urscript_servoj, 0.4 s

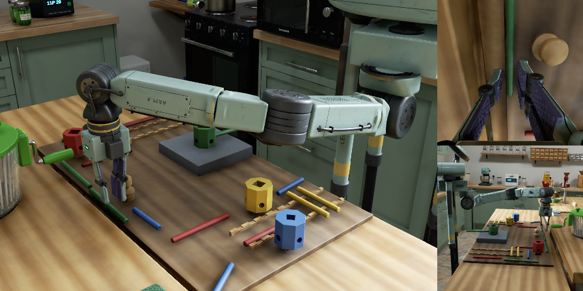R joints 6 103 90 62 79 96 36, 733 -392 63, 0 0 -100, -97 25 0, 20. Torso joints 602. Base. Camera 1347 369 621, -72 -55 -43, -61 80 -1
servoj([0.1069, 1.7971, 1.5644, 1.0795, 1.3736, 1.6819, 0.6231])
rq_move(212)
set_torso([0.602])
set_base([0.000, 0.000, 0.0000])

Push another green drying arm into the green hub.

servoj([0.1095, 1.7929, 1.5671, 1.0774, 1.3761, 1.6780, 0.6238])
